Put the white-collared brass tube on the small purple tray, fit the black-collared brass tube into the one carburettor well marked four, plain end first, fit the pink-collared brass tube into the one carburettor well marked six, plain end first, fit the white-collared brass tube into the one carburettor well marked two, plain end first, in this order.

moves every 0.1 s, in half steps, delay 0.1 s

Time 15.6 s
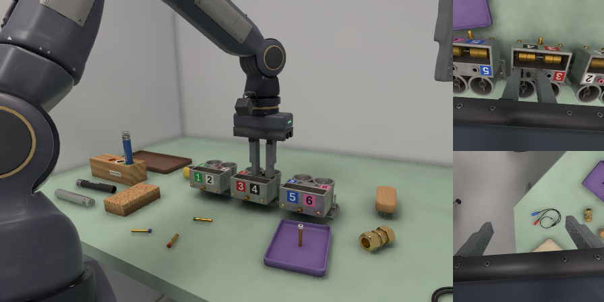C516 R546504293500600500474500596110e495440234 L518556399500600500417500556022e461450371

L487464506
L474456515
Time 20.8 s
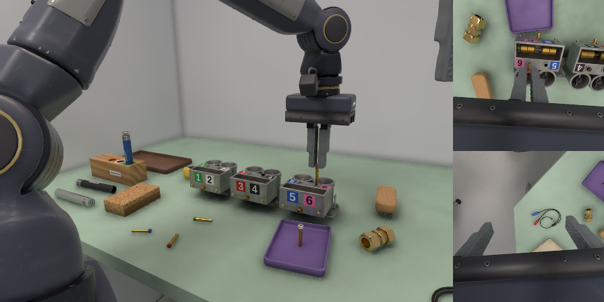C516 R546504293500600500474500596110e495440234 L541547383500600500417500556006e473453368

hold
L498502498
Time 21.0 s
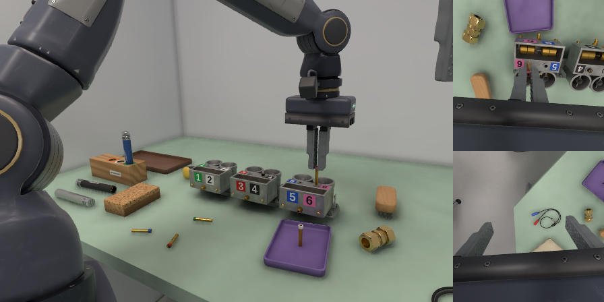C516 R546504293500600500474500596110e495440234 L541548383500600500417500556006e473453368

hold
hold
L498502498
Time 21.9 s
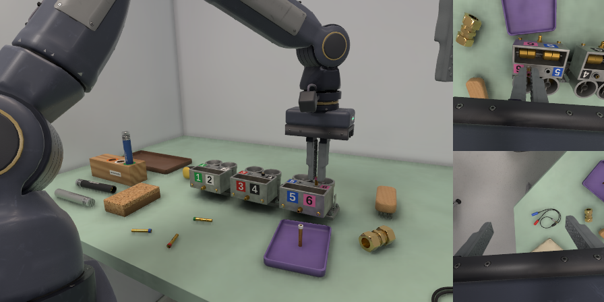C516 R546504293500600500474500596110e495440234 L541554383500600500417500556006e475454368

L498512498
hold
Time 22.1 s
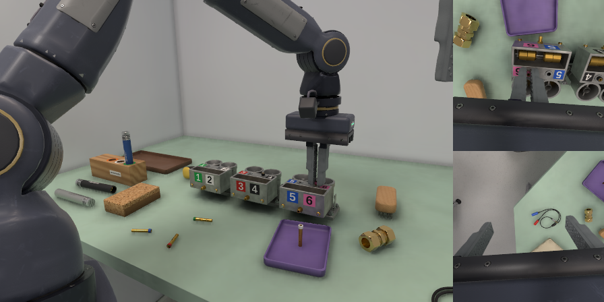C516 R546504293500600500474500596110e495440234 L541556383500600500417500556006e476455369

hold
hold
L498500498500500500516
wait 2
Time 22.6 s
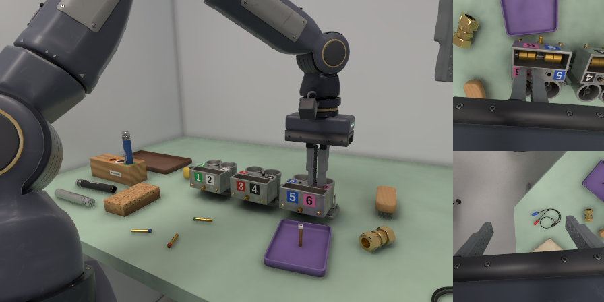C516 R546504293500600500474500596110e495440234 L541556383500600500417500556006e476455369

hold
hold
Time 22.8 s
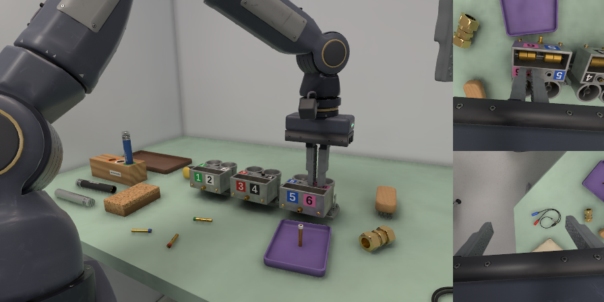C516 R546504293500600500474500596110e495440234 L541556383500600500417500556014e476455369

L498498500
L498492500
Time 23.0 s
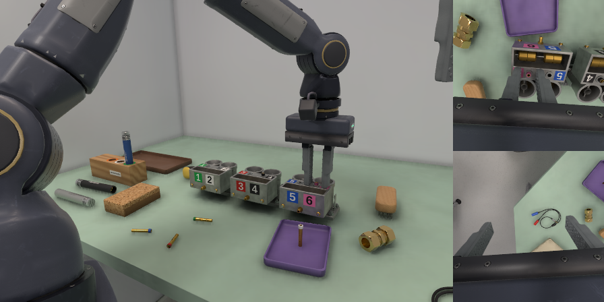C516 R546504293500600500474500596110e495440234 L541556383500600500417500556022e476455369

L498480500
L494468487
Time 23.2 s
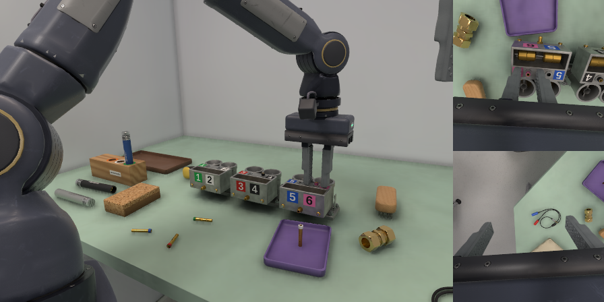C516 R546504293500600500474500596110e495440234 L541555383500600500417500556022e476455369

L484458468
L469464442
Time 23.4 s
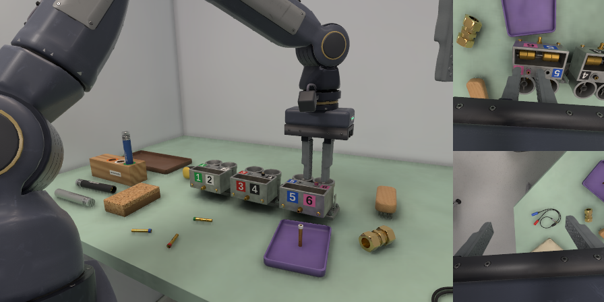C516 R546504293500600500474500596110e495440234 L540552382500600500417500556022e474454368

L456478418
L449498405
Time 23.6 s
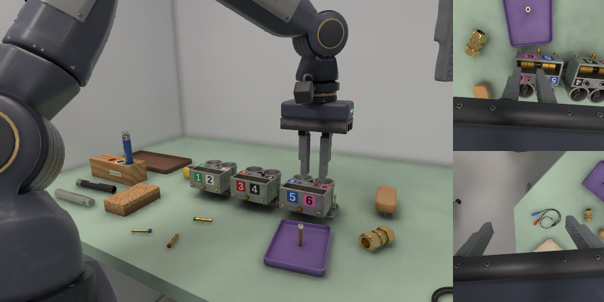C516 R546504293500600500474500596110e495440234 L537548375500600500417500556022e471451366

L451512407
L462528431
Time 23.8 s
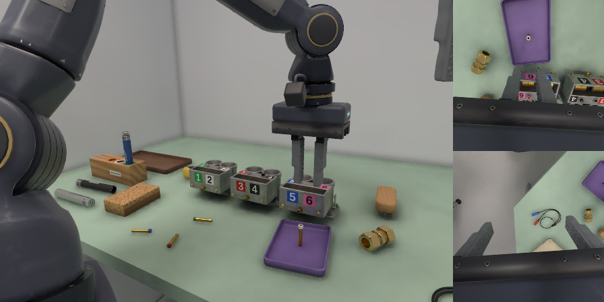C516 R546504293500600500474500596110e495440234 L531549366500600500417500556022e466447363

L479542461
L492544487
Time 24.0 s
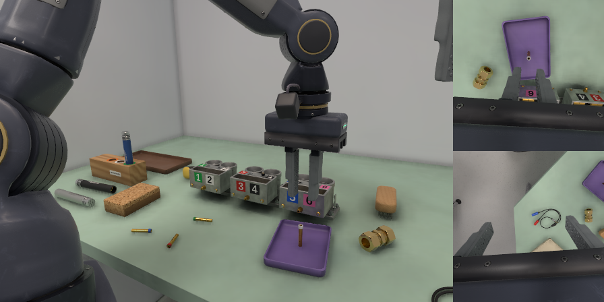C516 R546504293500600500474500596110e495440234 L528552359500600500417500556022e465446361

L496538498
L498522500
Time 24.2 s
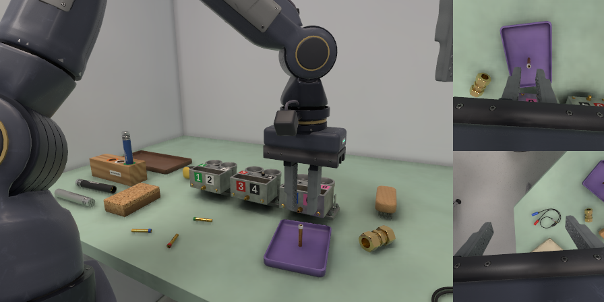C516 R546504293500600500474500596110e495440234 L528557358500600500417500556022e468447361

L498508500
hold
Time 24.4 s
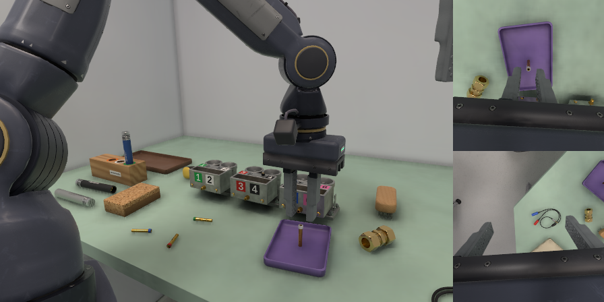C516 R546504293500600500474500596110e495440234 L528559358500600500417500556022e469448361

hold
L500506498
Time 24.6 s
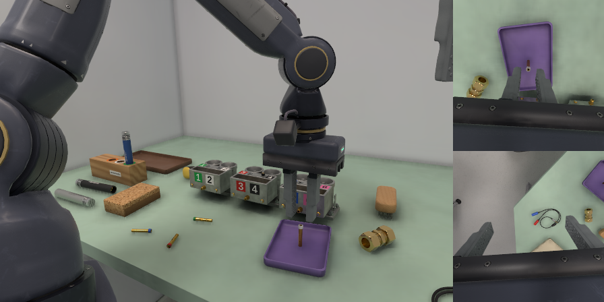C516 R546504293500600500474500596110e495440234 L528559359500600500417500556022e469448361

L500516498
L498520500
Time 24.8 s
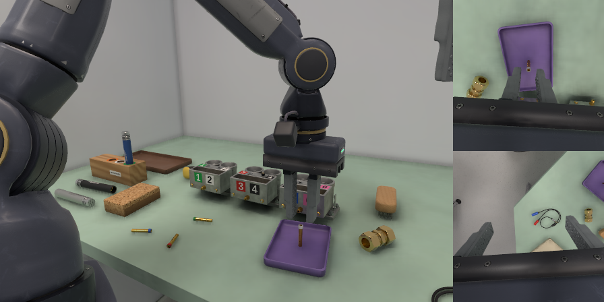C516 R546504293500600500474500596110e495440234 L528560358500600500417500556022e470448361

L498518500
L498512500
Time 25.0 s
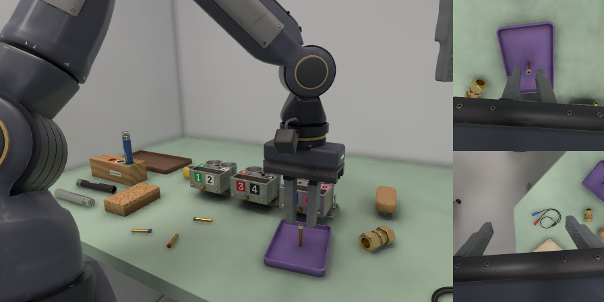C516 R546504293500600500474500596110e495440234 L528562359500600500417500556022e471449361

L498506498
hold
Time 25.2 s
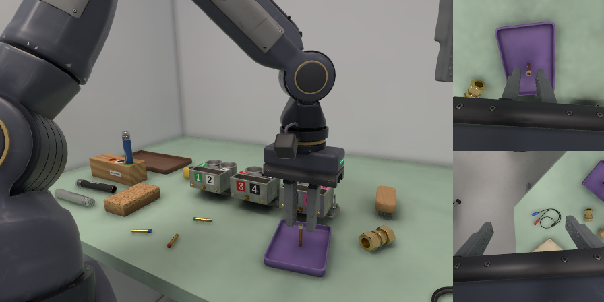C516 R546504293500600500474500596110e495440234 L528563359500600500417500556022e472449362

hold
L498498500500500500478
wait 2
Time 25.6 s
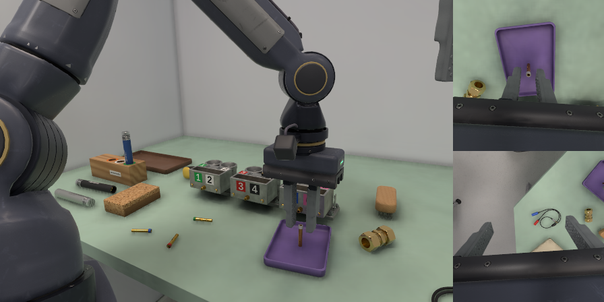C516 R546504293500600500474500596110e495440234 L528564359500600500417500556022e472449362

hold
hold
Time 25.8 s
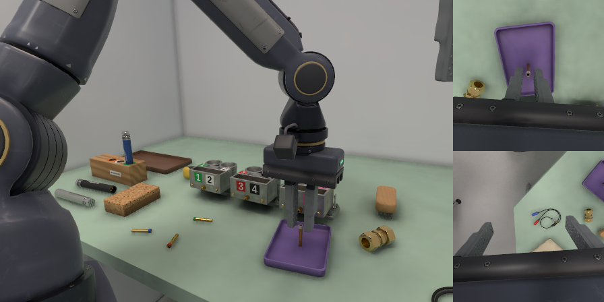C516 R546504293500600500474500596110e495440234 L528564359500600500417500556009e472449362

hold
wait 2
L498488498
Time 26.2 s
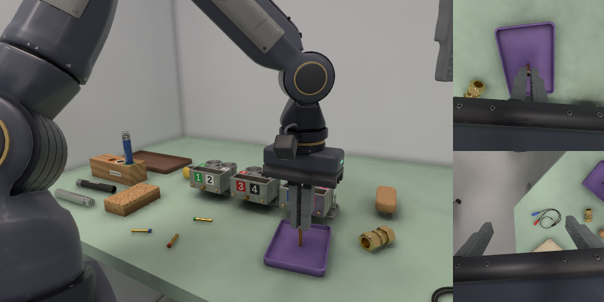C516 R546504293500600500474500596110e495440234 L528564359500600500417500556006e472449362

L498474498
L500452498
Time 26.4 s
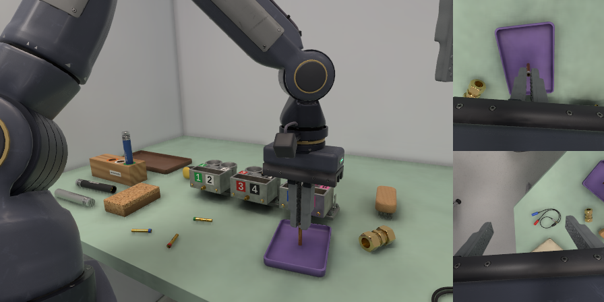C516 R546504293500600500474500596110e495440234 L528562359500600500417500556006e472449362

L500434500
L498420500
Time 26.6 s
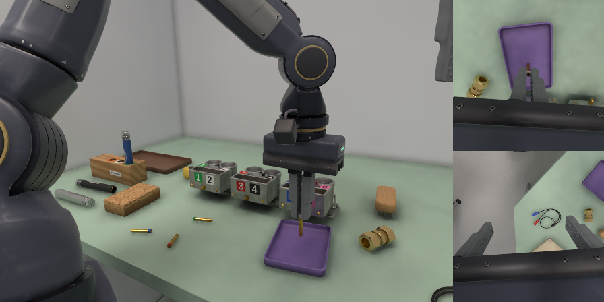C516 R546504293500600500474500596110e495440234 L528557359500600500417500556006e469448361

L493418507
L478434532
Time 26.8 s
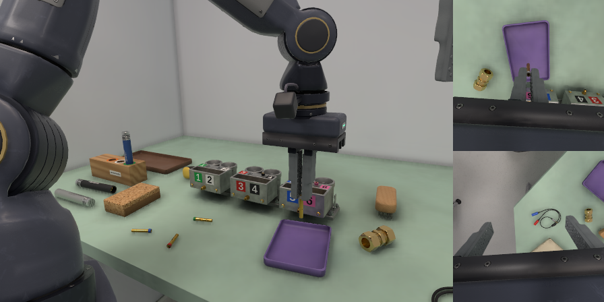C516 R546504293500600500474500596110e495440234 L527549359500600500417500556006e464445360

L462454562
L448476582
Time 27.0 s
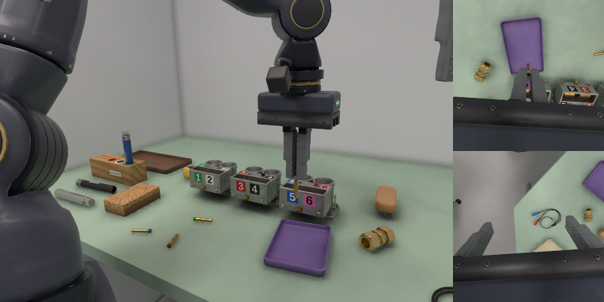C516 R546504293500600500474500596110e495440234 L525542363500600500417500556006e459444360

L442490596
L440498597
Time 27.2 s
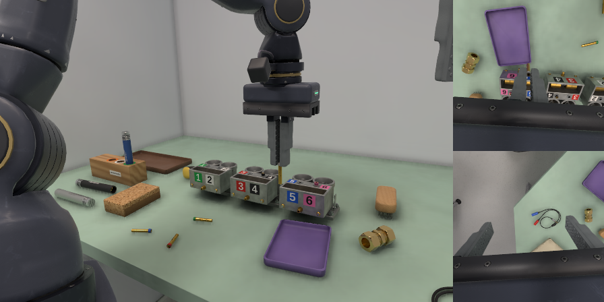C516 R546504293500600500474500596110e495440234 L520540372500600500417500556006e453443361

L440500597
L440498597
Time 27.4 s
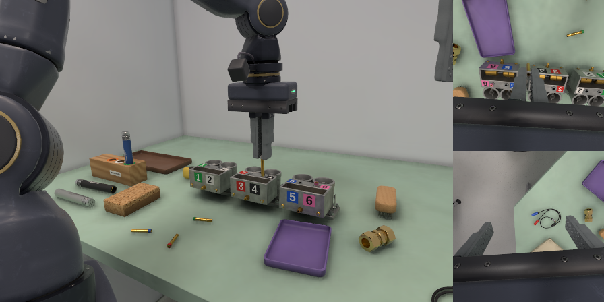C516 R546504293500600500474500596110e495440234 L514540382500600499417500556006e450442362

L440498597
L438498597
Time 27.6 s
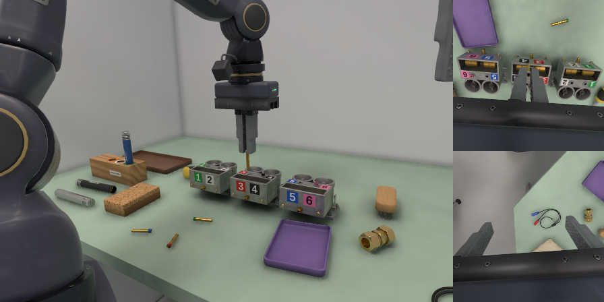C516 R546504293500600500474500596110e495440234 L508540393500600500417500556006e447442363

L442500594
L450508581
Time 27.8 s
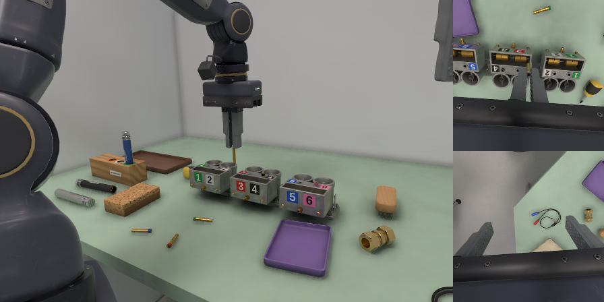C516 R546504293500600500474500596110e495440234 L501540403500600499417500556006e445443364

L460520564
L475526537
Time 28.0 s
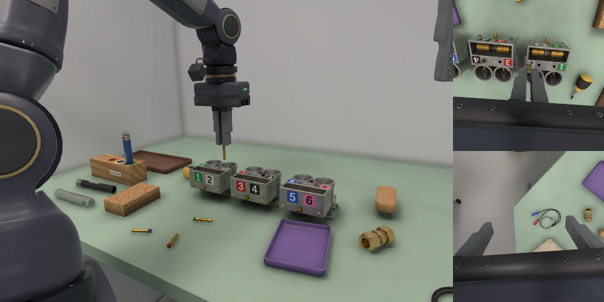C516 R546504293500600500474500596110e495440234 L497542411500600499417500556006e446443365

L488524515
L496514500
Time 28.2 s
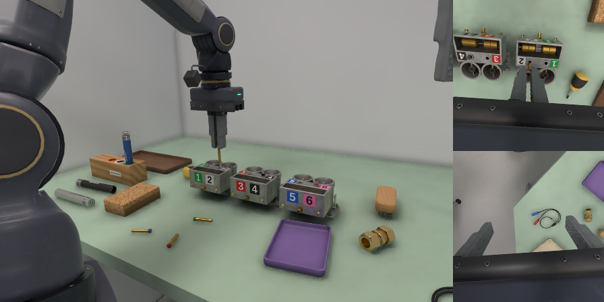C516 R546504293500600500474500596110e495440234 L495545414500600499417500556006e447445367

hold
hold
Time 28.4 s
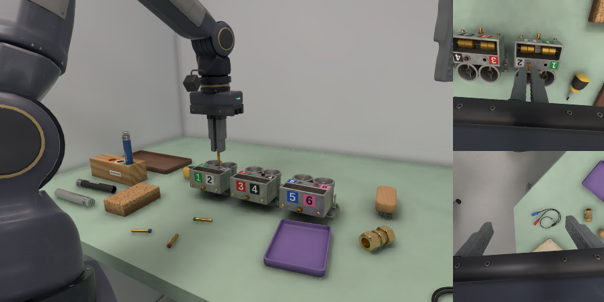C516 R546504293500600500474500596110e495440234 L494546414500600500417500556006e448445368

L498502498
L498506500
L498508500
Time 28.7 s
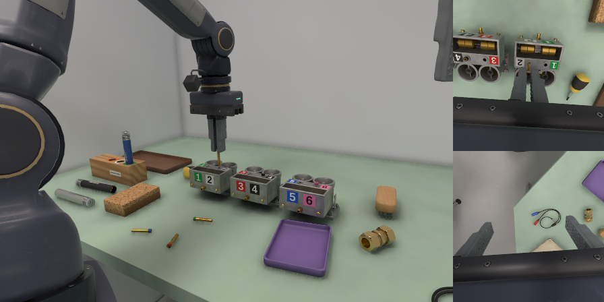C516 R546504293500600500474500596110e495440234 L494546414500600500417500556006e448445368

L498508498
hold
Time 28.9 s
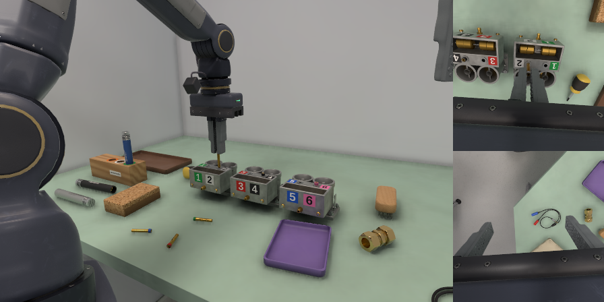C516 R546504293500600500474500596110e495440234 L494547415500600500417500556006e448445368

hold
hold
